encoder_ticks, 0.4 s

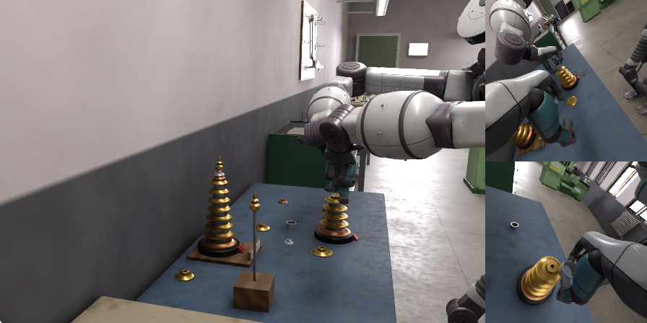R joints 117 15 -111 102 114 -101 -143, 527 1 180, -3 -3 -100, -68 -73 4, 21, tips 24 29 134, 25 86 135, 9 56 78. L joints 110 83 -96 122 117 -57 -56, 505 310 243, 0 -3 -100, -11 99 -3, 31, tips 23 -23 135, 24 -94 137, 9 -54 93. Torso joints 482. Base. Camera 452 1531 603, 26 -94 -21, -96 -27 1
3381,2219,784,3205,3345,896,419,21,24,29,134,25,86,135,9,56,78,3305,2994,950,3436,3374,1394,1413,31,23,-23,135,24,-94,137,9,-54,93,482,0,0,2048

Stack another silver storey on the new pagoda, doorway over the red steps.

3372,2259,783,3178,3397,942,513,6,25,36,132,26,78,133,9,56,78,3305,2994,950,3436,3374,1394,1413,31,24,-22,136,24,-94,137,9,-54,92,482,0,0,2048
